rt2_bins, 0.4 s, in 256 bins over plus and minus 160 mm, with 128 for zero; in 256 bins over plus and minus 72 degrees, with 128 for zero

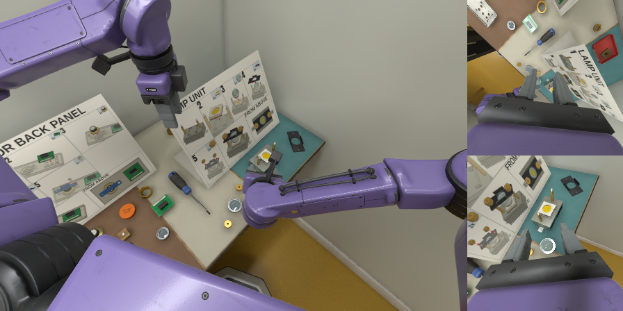R 444 37 121, 76 10 -65, 13 -99 0, 59. L 396 256 334, -1 0 -100, 96 26 -1, 34. Base. Head 18 56. Camera 118 22 674, 53 17 -83, 31 -95 0

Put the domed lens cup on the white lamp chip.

0 110 124 97 128 126 142 95 128 128 128 128 128 128 162 128 128 128 128 128
